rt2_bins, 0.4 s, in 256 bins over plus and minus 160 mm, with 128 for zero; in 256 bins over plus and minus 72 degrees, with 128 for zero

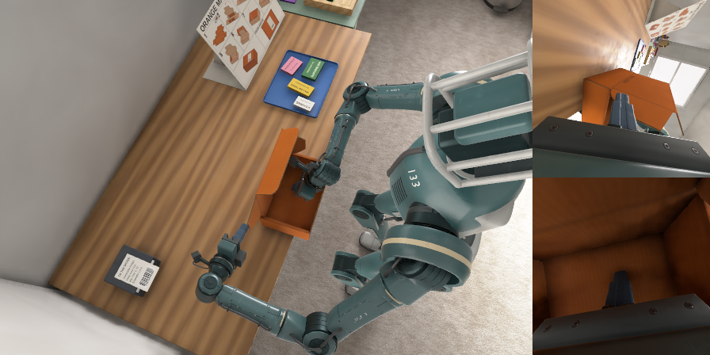R 407 30 18, 44 2 -90, 4 -100 0, 0. L 491 249 135, -3 -92 -39, 2 -39 92, 0. Base. Camera 266 474 1171, 20 -35 -91, -93 -37 -6

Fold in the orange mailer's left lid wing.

0 128 128 128 128 128 128 255 85 108 125 127 128 133 255 128 128 128
